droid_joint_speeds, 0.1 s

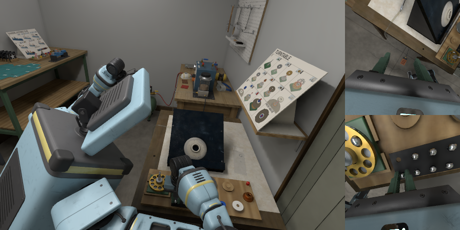R joints 130 58 -95 133 91 -88 31, 399 -228 30, -1 0 -100, 70 -71 0, 15. L joints 122 51 -38 115 93 -115 35, 484 272 280, 38 -19 -91, -42 -91 1, 65. Torso joints 261. Base. Camera 26 -570 756, 58 64 -51, 77 -63 8

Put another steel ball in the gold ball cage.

[0.12, -0.04, 0.13, 0.00, 0.20, -0.12, -0.13, 0.88, 0.00, 0.01, 0.00, 0.00, 0.00, 0.00, 0.00, 0.41, 0.000, 0.000, 0.000, 0.00]
